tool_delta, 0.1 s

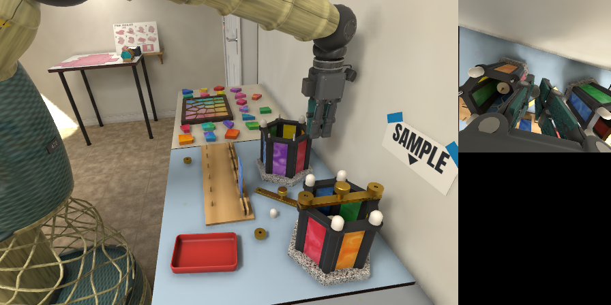R 209 307 580, 0 100 0, 11 0 -99, 13. Camera 480, -3 53 85, 100 5 0

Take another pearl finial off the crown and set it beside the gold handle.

R501541541500500502494
